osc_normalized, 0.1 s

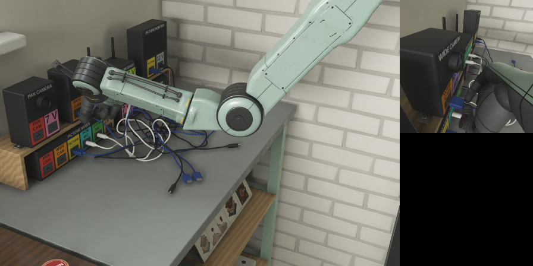R 744 51 121, 49 -4 -87, -7 -100 0, 0, tips 20 44 128, 24 70 132, 8 53 82, -14 49 73. Base. Camera -47 1004 707, 39 -80 -46, -90 -45 2

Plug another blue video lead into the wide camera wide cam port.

[0.013, 0.003, 0.000, -0.002, 0.002, -0.009, 1.00, 0.000, 0.000, 0.000, 0.000, 0.000, 0.000, 0.003, 0.000, -0.008, 0.000, 0.001, -0.006, 0.000, 0.000, 0.000]
